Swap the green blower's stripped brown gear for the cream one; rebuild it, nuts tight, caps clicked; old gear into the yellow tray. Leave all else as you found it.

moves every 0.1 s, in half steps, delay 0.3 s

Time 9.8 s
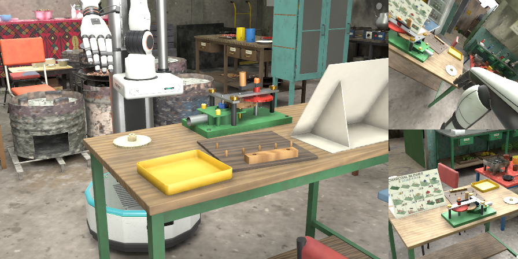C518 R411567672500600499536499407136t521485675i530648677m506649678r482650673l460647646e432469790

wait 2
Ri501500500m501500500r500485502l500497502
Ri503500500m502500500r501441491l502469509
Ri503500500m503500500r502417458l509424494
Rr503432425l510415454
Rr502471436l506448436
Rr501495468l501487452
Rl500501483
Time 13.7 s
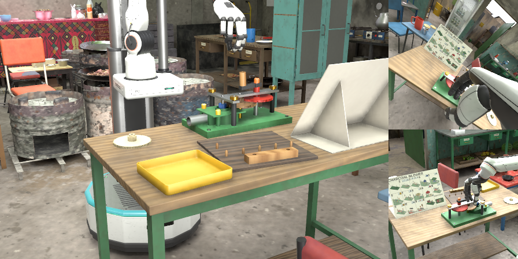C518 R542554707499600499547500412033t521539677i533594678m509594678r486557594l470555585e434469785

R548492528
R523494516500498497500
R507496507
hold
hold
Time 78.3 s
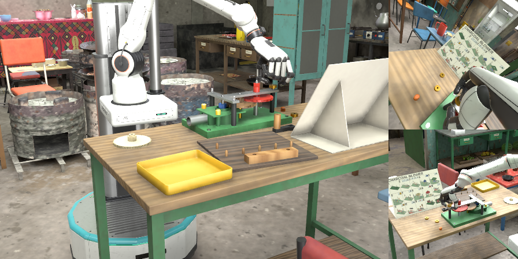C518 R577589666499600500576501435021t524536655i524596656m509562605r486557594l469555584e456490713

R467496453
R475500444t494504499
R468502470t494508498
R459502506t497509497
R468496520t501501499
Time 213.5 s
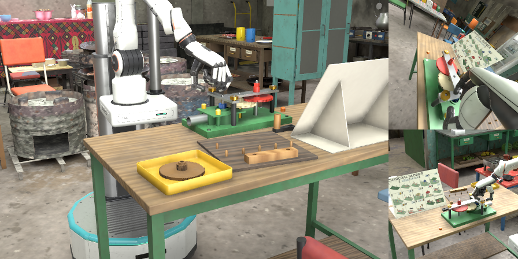C518 R514589641500600500598500478022t524535655i524597657m509562604r486558590l469556581e427484721

R533498506
R522498523
R506498544
R515498552t501501499
R528500550t504504499
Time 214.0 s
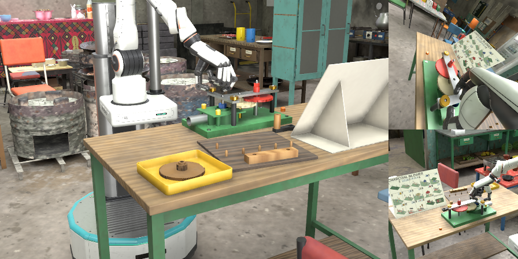C518 R519589642499600500598501478022t524536655i524597657m509562605r486557594l470556584e428484720

R505500542500502500500t505508498
R469500528t503510497
R445498512t500503499
R450498498t499499500
R471500476
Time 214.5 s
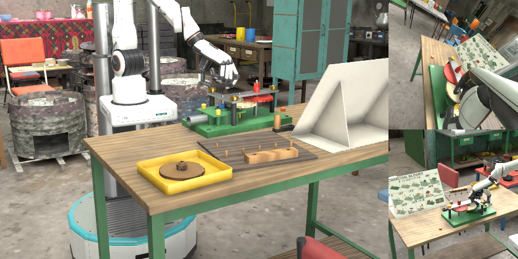C518 R520589654499600499598501478021t525536655i524597657m509562605r486557594l470556584e424484725

R490500458
R479500446
R465502449i499496498
R493502461i500492498
R534500475i500493498
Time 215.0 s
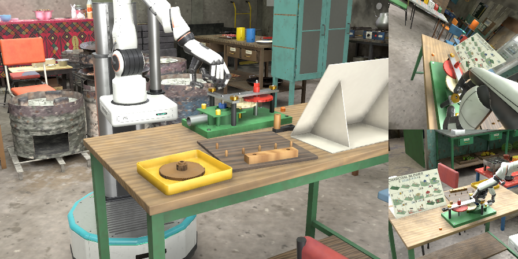C518 R512589650500600499598500478024t524537654i524601658m509562605r486557594l470556584e422484729

R552500488i500499500
R545500501i500501500
R525498523
R507498542
R515498552
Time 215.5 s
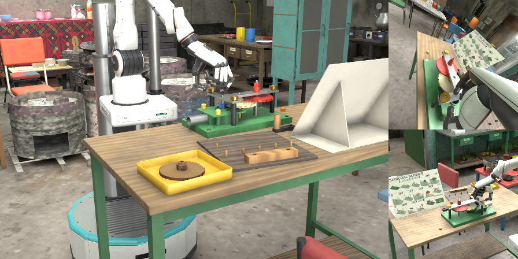C518 R516590642499600500597501478021t524536654i524595656m509562605r486557594l470556584e427484721

R528498553t504503500
R505500542t506506499
R470504527t504509498
R445500512t501503499
R449498499t499500500
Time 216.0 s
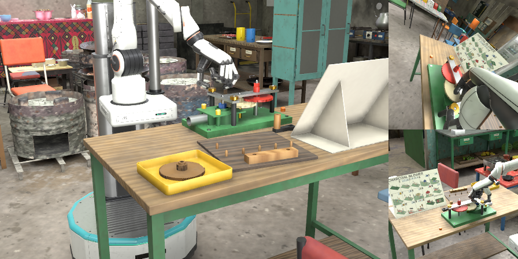C518 R521589652499600499598501478026t523532656i524596656m509562605r486557594l470556584e425483724

R471498479
R490500458t499499500
R479500443
R465500446i499496499
R494502462i500493499
